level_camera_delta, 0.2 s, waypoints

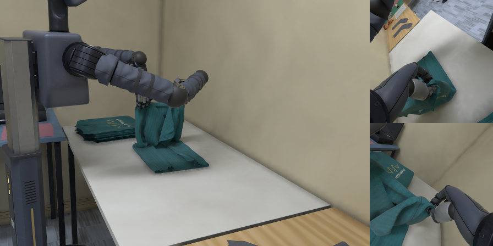R 2 370 1699, -13 95 29, -38 -32 87, 1, tips 16 43 122, 16 60 126, 4 58 125, -13 51 122, -27 53 109. L -203 370 1608, -10 97 22, -40 -24 89, 3, tips 16 -42 122, 19 -60 126, 4 -58 125, -13 -56 123, -28 -55 109. Base. Camera 603, 1 27 96, 100 -5 0

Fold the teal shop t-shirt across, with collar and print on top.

R509515482502500501499t504526486i504478491m501490495r500500500l500500500 L507515483502500501497t504473486i501521492m501509496r501501498l500500500 B500500500
